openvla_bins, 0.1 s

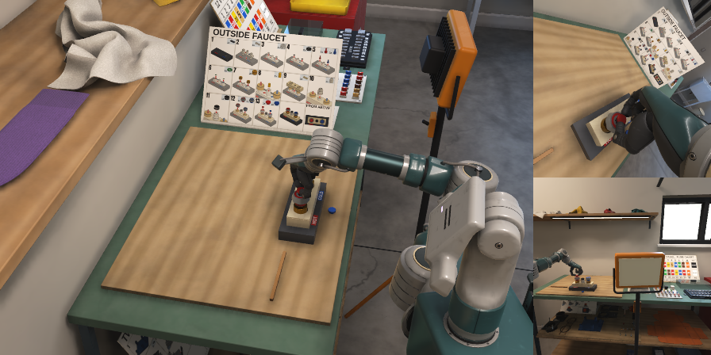R 85 35 1650, 2 79 61, -31 -57 76, 8, tips 18 30 107, 18 61 109, 6 45 63, -10 43 56, -22 42 52. Base. Camera 1152, 0 -80 -60

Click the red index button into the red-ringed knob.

127 128 128 128 128 128 0 128 128 128 128 128 128 128 128 128 128 128 128 128 128 128 128 128 128
